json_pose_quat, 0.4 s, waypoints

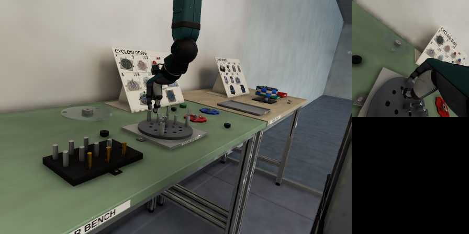R 496 -145 91, 4 0 -100, 93 -36 4, 11, tips 15 29 124, 15 65 126, 6 43 70. Base. Camera -18 490 297, 53 -81 -27, -81 -57 12
{"arm": {"position": [0.496, -0.145, 0.091], "rotation": [0.011, 0.826, 0.563, 0.016], "gripper": 0.011, "thumb": [0.015, 0.029, 0.124], "index": [0.015, 0.065, 0.126], "middle": [0.006, 0.043, 0.070]}, "base": [0.000, 0.000, 0.000]}

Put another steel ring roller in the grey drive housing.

{"arm": {"position": [0.462, -0.005, 0.077], "rotation": [-0.005, 0.750, 0.660, 0.036], "thumb": [0.015, 0.028, 0.124], "middle": [0.007, 0.043, 0.074]}}
